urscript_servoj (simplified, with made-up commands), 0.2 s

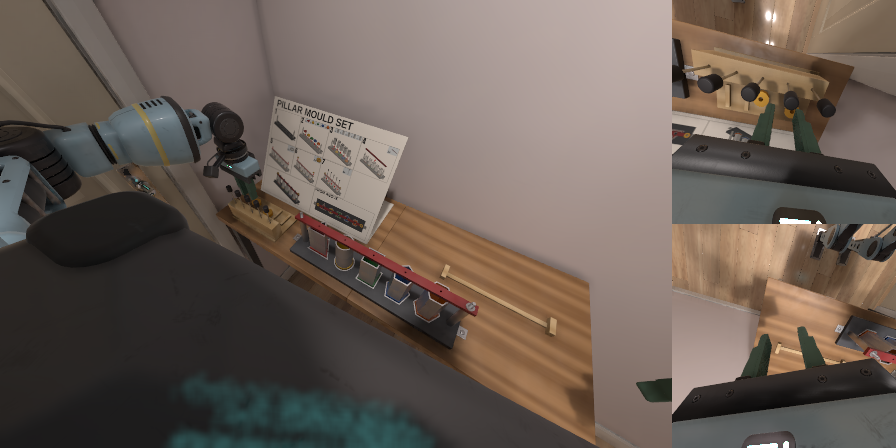R joints 118 76 -98 132 -85 91 -149, 338 -330 196, 0 0 -100, -41 91 0, 38. L joints 90 74 -84 93 86 -82 13, 440 492 91, -2 -1 -100, 10 99 -1, 26. Torso joints 484. Base. Head 28 51. Camera 124 36 551, 56 30 -77, 47 -88 0
right: servoj([2.0518, 1.3191, -1.7036, 2.2962, -1.4827, 1.5956, -2.5937])
right: rq_move(167)
left: servoj([1.5766, 1.2934, -1.4723, 1.6241, 1.5023, -1.4371, 0.2284])
left: rq_move(194)
set_torso([0.484])
set_base([0.000, 0.000, 0.0000])
set_head([0.4887, 0.8861])

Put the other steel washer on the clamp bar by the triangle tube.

right: servoj([2.0516, 1.3197, -1.7038, 2.2956, -1.4829, 1.5957, -2.5951])
left: servoj([1.5494, 1.2766, -1.5152, 1.5592, 1.4931, -1.3703, 0.1939])
set_base([0.000, 0.000, -0.0001])
set_head([0.4867, 0.8861])
